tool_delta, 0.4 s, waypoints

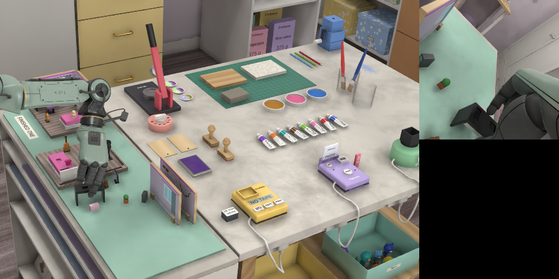R -273 1128 1544, -23 97 -10, 27 -3 -96, 26, tips 20 25 149, 20 88 150, 8 53 90, -13 48 80. Camera 1951, 3 53 85, 100 -5 0

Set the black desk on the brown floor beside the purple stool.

R499500499501499500489t500508500i501493500m500500499r500500500
